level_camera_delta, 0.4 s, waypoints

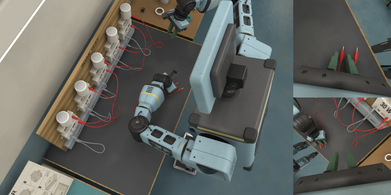R 143 1157 810, -23 96 -15, -54 0 84, 24. L 179 1430 641, 43 86 27, 52 1 -86, 24. Base. Camera 1446, 1 93 36, 100 -1 0

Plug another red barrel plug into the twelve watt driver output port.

R500500501 L501501500500500500479 B500500500
